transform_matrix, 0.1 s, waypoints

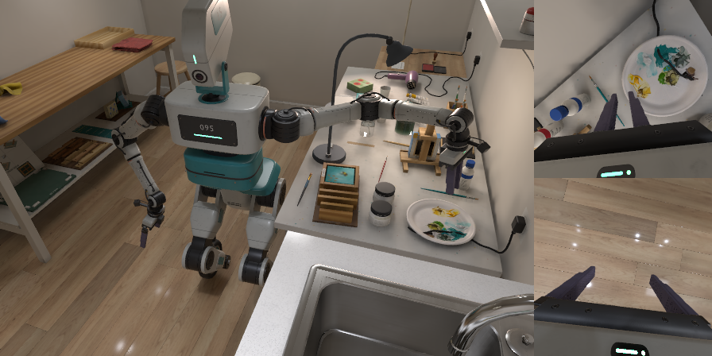R 49 -427 344, 0 -34 -94, -100 0 0, 128. L -10 810 832, -3 17 -98, 85 -51 -11, 26. Base. Camera 1137 507 1651, -76 -24 -60, -28 96 -2
right matrix: 0.005 -1.000 0.002 0.049 -0.940 -0.005 -0.341 -0.427 0.341 0.000 -0.940 0.344; gripper: 0.128
left matrix: 0.519 0.854 -0.026 -0.010 0.844 -0.508 0.171 0.810 0.133 -0.110 -0.985 0.832; gripper: 0.026
base: 0.000 0.000 0.000

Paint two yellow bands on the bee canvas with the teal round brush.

right matrix: -0.003 -1.000 -0.004 0.050 -0.940 0.004 -0.341 -0.427 0.341 0.003 -0.940 0.344
left matrix: 0.179 0.984 -0.002 -0.057 0.972 -0.176 0.155 0.834 0.152 -0.029 -0.988 0.836
base: -0.001 0.000 0.000
